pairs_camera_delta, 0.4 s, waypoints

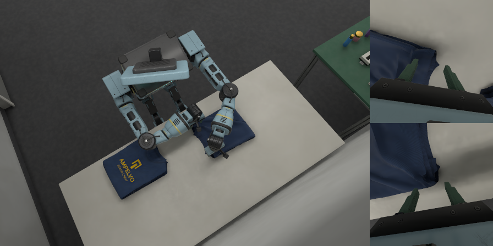R 68 6 1631, 7 34 94, -87 49 -11, 65. L 177 176 1565, 6 35 93, -85 50 -14, 65. Base. Camera 1623, -5 -36 -93

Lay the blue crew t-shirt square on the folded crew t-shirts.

R: position x=-1 y=+17 z=+45 rotation rx=+3.0 ry=+4.5 rz=-2.0 | L: position x=+1 y=+18 z=+44 rotation rx=+3.5 ry=+4.6 rz=-2.0
